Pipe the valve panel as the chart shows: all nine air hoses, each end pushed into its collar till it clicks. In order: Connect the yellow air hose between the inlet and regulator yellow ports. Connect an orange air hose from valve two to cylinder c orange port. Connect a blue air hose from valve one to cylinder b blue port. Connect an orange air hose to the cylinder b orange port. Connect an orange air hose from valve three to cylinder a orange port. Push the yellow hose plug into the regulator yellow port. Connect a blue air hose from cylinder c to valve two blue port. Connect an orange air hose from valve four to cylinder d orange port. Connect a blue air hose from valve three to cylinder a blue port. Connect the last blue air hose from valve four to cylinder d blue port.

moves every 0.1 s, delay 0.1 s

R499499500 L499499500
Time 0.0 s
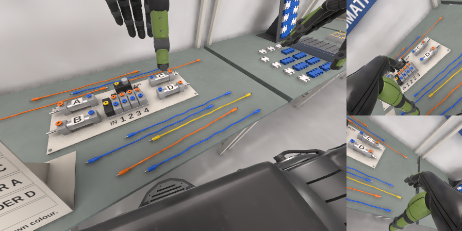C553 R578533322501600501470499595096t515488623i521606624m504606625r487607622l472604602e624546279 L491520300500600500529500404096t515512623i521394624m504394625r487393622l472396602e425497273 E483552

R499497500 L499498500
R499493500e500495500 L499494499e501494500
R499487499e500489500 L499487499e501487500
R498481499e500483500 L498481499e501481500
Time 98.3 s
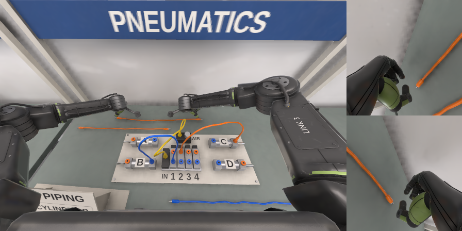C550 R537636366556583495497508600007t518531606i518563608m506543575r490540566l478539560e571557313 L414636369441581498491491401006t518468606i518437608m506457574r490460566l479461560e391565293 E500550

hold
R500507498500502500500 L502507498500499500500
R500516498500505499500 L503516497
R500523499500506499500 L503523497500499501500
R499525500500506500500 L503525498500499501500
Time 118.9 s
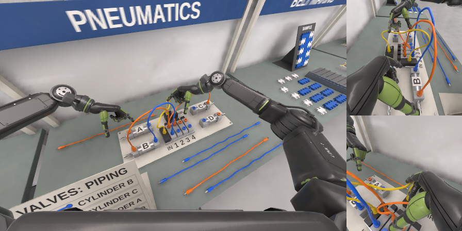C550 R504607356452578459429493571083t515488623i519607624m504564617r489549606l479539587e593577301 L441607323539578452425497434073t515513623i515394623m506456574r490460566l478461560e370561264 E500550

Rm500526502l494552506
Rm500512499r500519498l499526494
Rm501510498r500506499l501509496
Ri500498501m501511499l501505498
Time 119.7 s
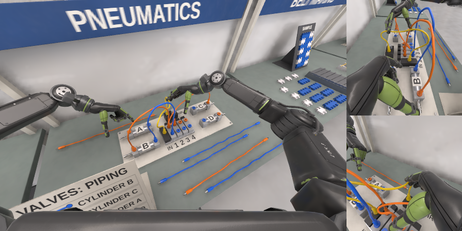C550 R504605356452578459429494571096t515488623i522609623m504607625r487607622l473602603e593575302 L440606324540578452425497434073t515513623i515394623m506456574r490460566l478461560e371561265 E500550

R501462499501501499500 L485474516501499501500
R500454499502502498500i498494502m502506498 L481467519502498502500
R499446499503502498500 L479462519502497503500
R500443499505502497500i499495502m505507498e499468505 L478458519503497504500
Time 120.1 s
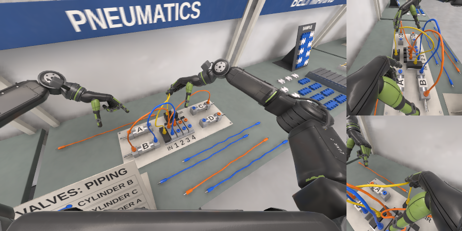C551 R504592355454579460430496572096t515488623i521607624m501606626r487607622l472604602e594568302 L434596330539579453426497433073t515513623i515394623m506456574r490460566l478461560e371559266 E500550

R501453498504503495500m503503499e498468504 L478458518504496505500
R500454500504504495500e495467505 L478457517505495506500
R499454501505504494500m502501500 L479456516505494507500
R499456500506505492500m501500500 L479455514506493508500
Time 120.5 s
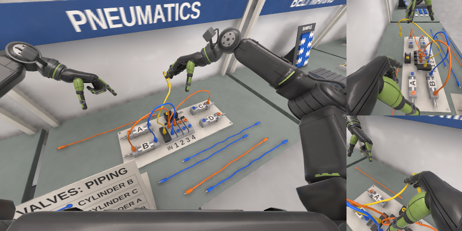C550 R504568356457585468434495575096t515488623i521603625m505611624r487607622l472604602e593551305 L423576340536585461431496427073t515513623i515394623m506456574r490460566l478461560e373552271 E500550

R499457500506506491500i499500500m501499500 L479455512506493508500e505479507
R498459500506506490500i499502499m501498500 L479454510506492509500
R499460500506506489500m501498501 L480453508507491511500
R498462500507507489500i499503499m501498501 L481453507507491512500
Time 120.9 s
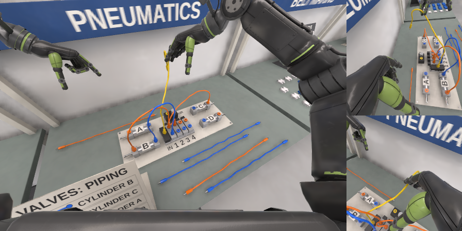C550 R503552357466591477439497579096t515488623i521602626m505610624r487607622l472604602e589539305 L414560345530591471439495421073t515513623i515394623m506456574r490460566l478461560e375546273 E500550

R498464501507507488500i499505498m501498501 L481453506506491513500
R499467502507507489500i499508497 L484457504506491512500
R499474501505506489500i500504499m499499500e480471495 L487463502505492511500
R499481500504504491500i501503499 L490471501504493509500
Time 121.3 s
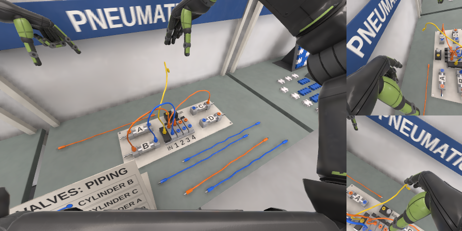C550 R502536359482598490448500586096t515488623i520603625m506607626r487607622l472604602e579522304 L404539349516597484453493412073t515513623i515394623m506456574r490460566l478461560e379534276 E500550

R500485499503503493500 L493478500503495507500
R501492499502502496500 L496487500501497505500
R501496499
hold
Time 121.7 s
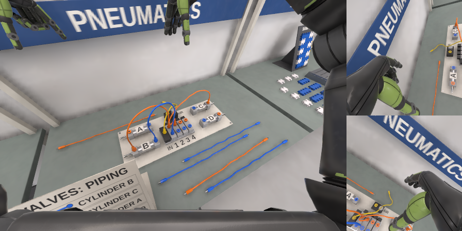C550 R502532359490599493452501587096t515488623i521606624m504606625r487607622l472604602e575518303 L401532349508599488460492409073t515513623i515394623m506456574r490460566l478461560e381530277 E500550

hold
hold
hold
B501500502
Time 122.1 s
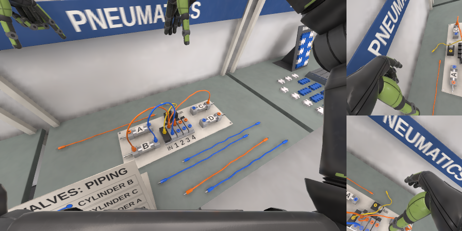C550 R502532359490599493452501587096t515488623i521606624m504606625r487607622l472604602e575518303 L401532349508599488460492409073t515513623i515394623m506456574r490460566l478461560e381530277 E500550

B504497512
B510494528
B516491544
B520488557
